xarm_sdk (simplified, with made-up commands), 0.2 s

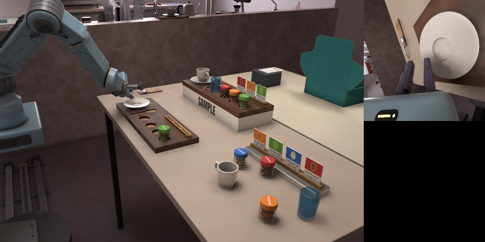R 563 -64 67, 61 48 -63, -16 -71 -69, 21. Base. Camera 181 -1327 542, 41 81 -42, 89 -45 0
arm.set_servo_cartesian([563.0, -64.3, 66.7, -132.7, -20.8, -33.5])
arm.set_gripper_position(250)
base.move(0.0, 0.0, 0.0)

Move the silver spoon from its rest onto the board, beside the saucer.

arm.set_servo_cartesian([569.1, -44.0, 67.3, -137.1, -25.4, -33.5])
arm.set_gripper_position(281)
base.move(0.0, -0.2, 0.0)
